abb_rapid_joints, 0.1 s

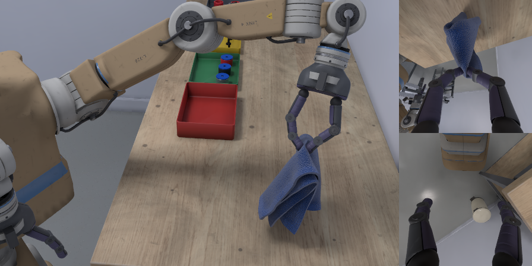R joints 128 -12 -87 90 -84 34 105, 283 22 968, 0 0 -100, 0 100 0, 126, tips 0 -74 146, 0 74 147. L joints -36 140 -3 36 -11 101 -17, 450 525 1096, 18 -47 -86, 92 39 -2, 3, tips 0 9 145, 0 -10 146. Torso joints 390. Camera 851 -51 1603, -63 51 -58, 63 78 0
T_ROB_R: MoveAbsJ [128.5,-12.4,-87.3,90.3,-84.0,34.1,105.3], vmax, fine, tool0;
T_ROB_R: g_MoveTo 126.1;
T_ROB_R: Set_thumb [0.0,-74.4,146.1];
T_ROB_R: Set_index [0.0,73.6,146.7];
T_ROB_L: MoveAbsJ [-36.0,140.2,-2.7,35.6,-11.5,101.1,-16.7], vmax, fine, tool0;
T_ROB_L: g_MoveTo 2.6;
T_ROB_L: Set_thumb [0.0,9.3,145.1];
T_ROB_L: Set_index [0.0,-10.0,146.1];
Set_torso [390.3];

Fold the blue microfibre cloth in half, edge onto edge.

T_ROB_L: MoveAbsJ [-38.0,140.3,-1.6,32.0,-8.6,104.1,-18.0], vmax, fine, tool0;
T_ROB_L: g_MoveTo 0.0;
T_ROB_L: Set_thumb [0.0,-20.2,126.4];
T_ROB_L: Set_index [0.0,32.8,114.1];
